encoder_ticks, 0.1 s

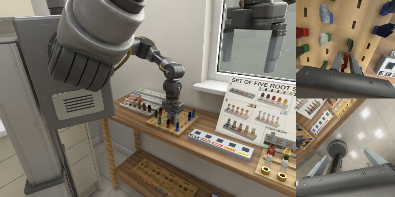R joints -30 140 50 117 -74 40 157, 430 -324 471, 0 0 -100, 0 -100 0, 110. L joints 78 17 -111 89 -65 -11 9, 493 141 36, 0 0 -100, 46 -89 0, 25. Torso joints 826. Base. Camera 54 -639 584, 33 85 -41, 92 -38 -6
1712,3640,2619,3384,1201,2504,3834,110,2931,2241,789,3058,1303,1919,2146,25,826,0,0,2048

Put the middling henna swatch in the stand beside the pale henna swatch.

1712,3640,2620,3384,1201,2504,3834,110,2931,2241,789,3058,1303,1919,2147,0,826,0,0,2048
